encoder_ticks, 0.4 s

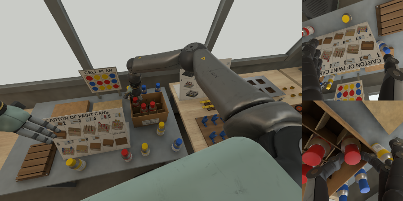R joints 89 14 -116 67 -58 5 110, 647 -88 155, 12 7 -99, 79 59 14, 28, tips 0 -24 144, 23 78 145, 0 21 146, -23 78 145. L joints 135 60 -131 121 -80 19 25, 440 341 374, -1 0 -100, 50 86 -1, 126, tips 0 76 145, 23 -74 147, 0 -74 147, -23 -74 147. Torso joints 863. Base. Camera 127 -23 802, 57 -21 -79, -34 -94 0
3055,2204,733,2810,1391,2101,3295,28,0,-24,144,23,78,145,0,21,146,-23,78,145,3589,2730,563,3423,1141,2259,2327,126,0,76,145,23,-74,147,0,-74,147,-23,-74,147,863,0,0,2048

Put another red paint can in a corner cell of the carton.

3043,2198,730,2795,1397,2100,3289,13,0,-13,141,23,79,145,0,3,140,-23,78,145,3588,2730,562,3423,1141,2259,2327,126,0,76,145,23,-74,147,0,-74,147,-23,-74,147,863,0,0,2048
